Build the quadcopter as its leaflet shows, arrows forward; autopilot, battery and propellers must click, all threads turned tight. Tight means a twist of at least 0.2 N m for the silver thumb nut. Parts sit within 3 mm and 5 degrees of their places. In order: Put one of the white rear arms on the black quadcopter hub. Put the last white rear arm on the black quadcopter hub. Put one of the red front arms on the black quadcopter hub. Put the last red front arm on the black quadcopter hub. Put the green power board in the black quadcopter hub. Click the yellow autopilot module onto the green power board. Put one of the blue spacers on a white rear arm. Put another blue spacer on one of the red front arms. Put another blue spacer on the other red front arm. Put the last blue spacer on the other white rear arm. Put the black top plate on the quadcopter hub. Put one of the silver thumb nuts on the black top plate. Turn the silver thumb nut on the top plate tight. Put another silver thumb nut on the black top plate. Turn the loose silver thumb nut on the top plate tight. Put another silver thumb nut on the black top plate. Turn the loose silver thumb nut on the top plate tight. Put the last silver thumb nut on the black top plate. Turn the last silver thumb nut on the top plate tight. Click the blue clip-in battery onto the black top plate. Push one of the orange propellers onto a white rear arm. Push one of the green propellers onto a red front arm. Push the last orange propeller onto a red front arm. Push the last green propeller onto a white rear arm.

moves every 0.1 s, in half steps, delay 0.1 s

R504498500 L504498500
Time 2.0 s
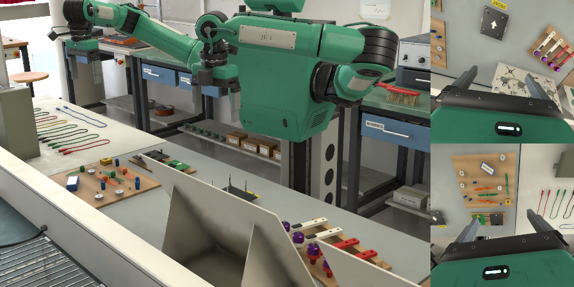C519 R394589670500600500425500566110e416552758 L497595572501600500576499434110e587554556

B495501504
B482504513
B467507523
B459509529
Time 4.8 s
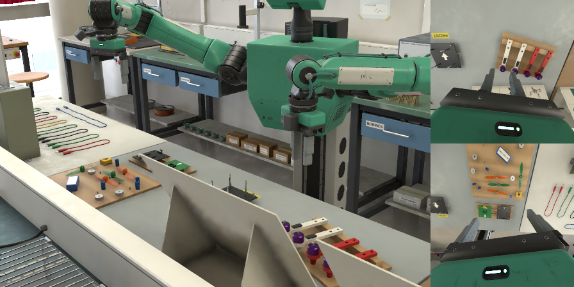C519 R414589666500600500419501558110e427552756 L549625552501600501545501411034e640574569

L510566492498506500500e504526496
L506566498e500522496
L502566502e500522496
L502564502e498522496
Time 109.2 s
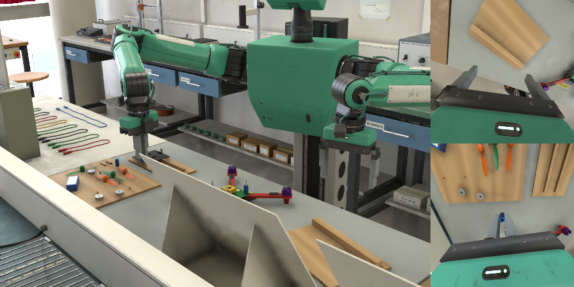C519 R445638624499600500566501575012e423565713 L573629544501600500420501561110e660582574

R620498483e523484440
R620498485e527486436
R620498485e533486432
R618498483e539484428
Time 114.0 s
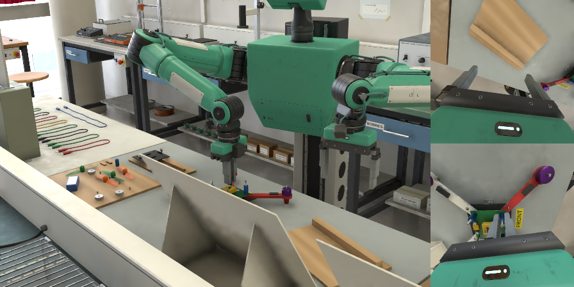C519 R504656614500600500566500575012e442566675 L573629544501600500420501561110e660582574

hold
hold
R500500504500500500510
R500500504500500500509
hold
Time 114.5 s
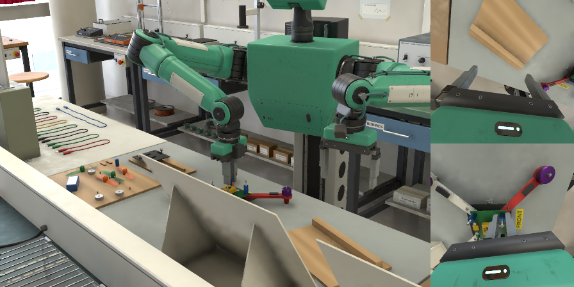C519 R504657614500600500566500575022e442566675 L573629544501600500420501561110e660582574

R500498502
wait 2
R500494502
R498486504
R494472506
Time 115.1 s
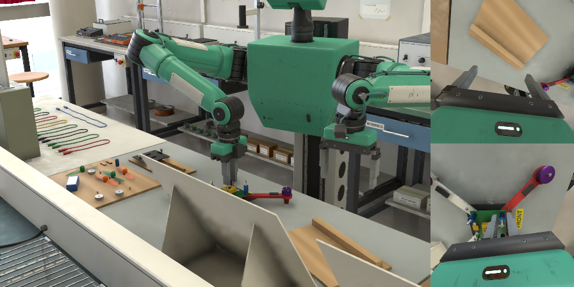C519 R504655614500600500566500575021e442565675 L573629544501600500420501561110e660582574

R490458510
R476450518
R458450528500500500504
R438460543
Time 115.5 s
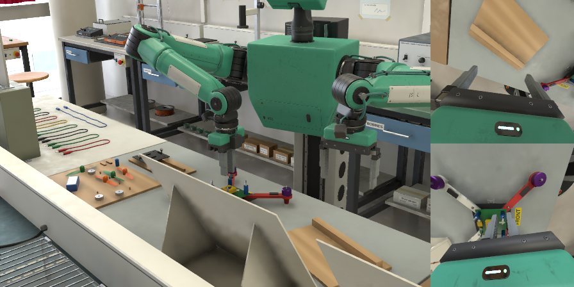C519 R500647617500600500566500575021e438561683 L573629544501600500420501561110e660582574

R420476555e453492582
R407488563e449500594
R403496569e449510602
R399498571e453516608
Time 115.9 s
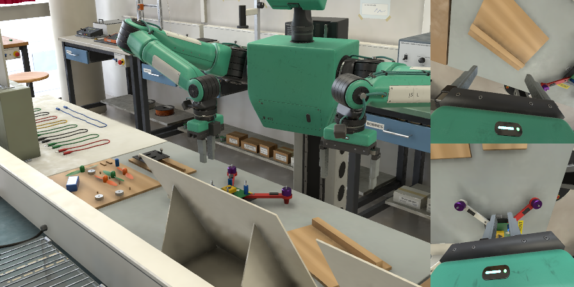C519 R482642629500600499566500575025e427560704 L573629544501600500420501561110e660582574

R399500569e461518608
R399500569e469522608
R399498569e475526610
R401498569e481530608
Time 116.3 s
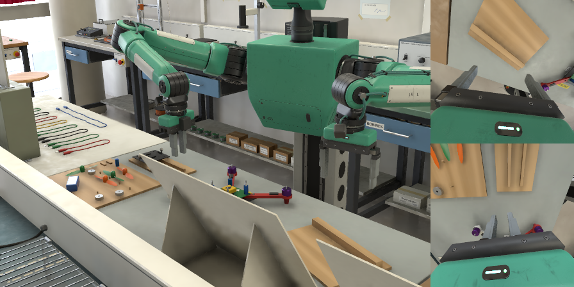C519 R459643644500600499566500575025e420565729 L573629544501600500420501561110e660582574

R401500569e489530602
R399500569e495532598
R399498569e501534594
R399498567e505536586
